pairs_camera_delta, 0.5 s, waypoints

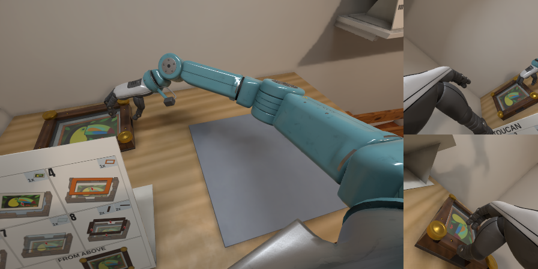R -247 -64 535, -40 64 66, -91 -17 -39, 48, tips 15 17 124, 24 79 125, 6 80 126. L -298 -74 33, -15 42 90, 44 84 -32, 96, tips 15 12 123, 21 -106 124, 4 -106 125. Base. Head -28 49. Camera 460, 0 -66 -75

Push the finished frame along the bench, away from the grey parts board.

R: position x=+78 y=-21 z=-25 rotation rx=-0.7 ry=+9.5 rz=+8.0 grip=+2 thumb thumb_x=+1 thumb_y=-2 thumb_z=+0 index index_x=+0 index_y=+0 index_z=+0 middle middle_x=+0 middle_y=+0 middle_z=+0 | L: position x=+0 y=+0 z=+0
